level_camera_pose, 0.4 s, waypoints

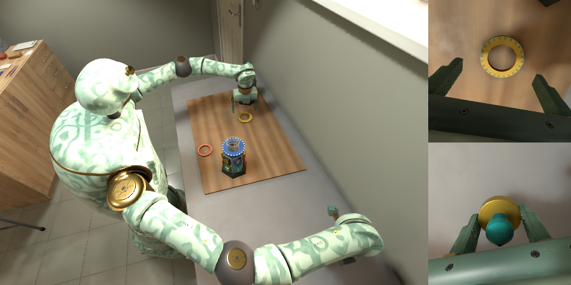R 275 723 109, 0 100 -1, 98 1 19, 58. L 85 709 776, -1 100 1, 100 1 7, 106. Base. Camera 787, -8 78 62, 99 11 0
R569681277500600499598501519058 L521677444499600501600501507106 B500500500

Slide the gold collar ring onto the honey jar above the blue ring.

R569681277500600499598501519048 L522681446500600501600500509106
